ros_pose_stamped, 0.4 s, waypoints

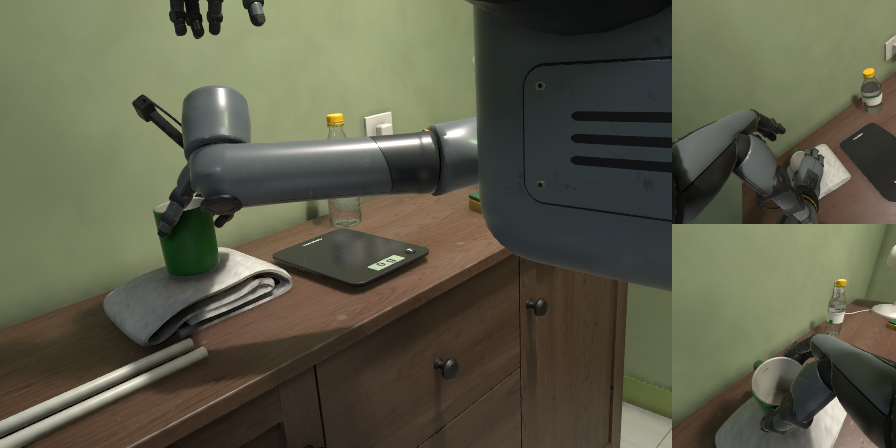R 709 2 135, 57 31 -76, 48 -88 0, 78, tips 17 0 124, 28 95 125, 6 94 125, -16 89 121. L 605 -52 384, 0 0 -100, -100 0 0, 96, tips 17 13 122, 29 -106 123, 6 -107 125, -18 -107 121. Camera -27 343 342, 73 -61 -30, -66 -74 -11
right_pose: {position: {x: 0.7086, y: 0.0021, z: 0.1347}, orientation: {x: -0.909, y: -0.231, z: -0.335, w: 0.087}}
right_gripper: {position: 0.0784}
right_thumb: {thumb_x: 0.0172, thumb_y: -0.0004, thumb_z: 0.1237}
right_index: {index_x: 0.0279, index_y: 0.0946, index_z: 0.1250}
right_middle: {middle_x: 0.0056, middle_y: 0.0944, middle_z: 0.1247}
right_ring: {ring_x: -0.0164, ring_y: 0.0890, ring_z: 0.1212}
left_pose: {position: {x: 0.6046, y: -0.0516, z: 0.3836}, orientation: {x: 0.707, y: -0.707, z: 0.000, w: 0.000}}
left_gripper: {position: 0.0960}
left_thumb: {thumb_x: 0.0168, thumb_y: 0.0126, thumb_z: 0.1220}
left_index: {index_x: 0.0291, index_y: -0.1060, index_z: 0.1235}
left_middle: {middle_x: 0.0056, middle_y: -0.1069, middle_z: 0.1246}
left_ring: {ring_x: -0.0180, ring_y: -0.1070, ring_z: 0.1210}

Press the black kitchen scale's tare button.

right_pose: {position: {x: 0.6756, y: -0.0117, z: 0.1832}, orientation: {x: -0.911, y: -0.232, z: -0.331, w: 0.083}}
right_gripper: {position: 0.0960}
right_thumb: {thumb_x: 0.0172, thumb_y: -0.0124, thumb_z: 0.1227}
right_index: {index_x: 0.0289, index_y: 0.1056, index_z: 0.1240}
right_middle: {middle_x: 0.0056, middle_y: 0.1074, middle_z: 0.1247}
right_ring: {ring_x: -0.0181, ring_y: 0.1044, ring_z: 0.1214}
left_pose: {position: {x: 0.6043, y: -0.0517, z: 0.3839}, orientation: {x: 0.707, y: -0.707, z: 0.000, w: 0.000}}
